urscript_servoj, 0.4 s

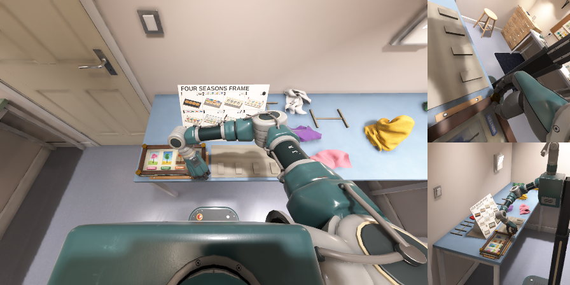R joints 62 4 -104 85 89 -98 -133, 317 54 831, 1 0 -100, -78 -62 -1, 18, tips 15 31 123, 24 65 125, 6 63 124, -10 40 65, -22 39 59. Torso joints 794. Base. Head 0 62. Camera 118 -1 1496, 47 0 -88, 0 -100 0
servoj([1.0740, 0.0776, -1.8095, 1.4786, 1.5515, -1.7139, -2.3132])
rq_move(208)
set_thumb([0.015, 0.031, 0.123])
set_index([0.024, 0.065, 0.125])
set_middle([0.006, 0.063, 0.124])
set_ring([-0.010, 0.040, 0.065])
set_little([-0.022, 0.039, 0.059])
set_torso([0.794])
set_base([0.000, 0.000, 0.0000])
set_head([0.0006, 1.0812])

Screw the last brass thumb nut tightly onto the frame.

servoj([0.9822, 0.2979, -1.6394, 1.5725, 1.6318, -1.4384, -1.7792])
rq_move(255)
set_thumb([0.019, 0.049, 0.118])
set_index([0.023, 0.054, 0.122])
set_middle([0.005, 0.057, 0.121])
set_ring([-0.010, 0.040, 0.061])
set_little([-0.021, 0.040, 0.056])
set_base([0.000, 0.000, -0.0001])
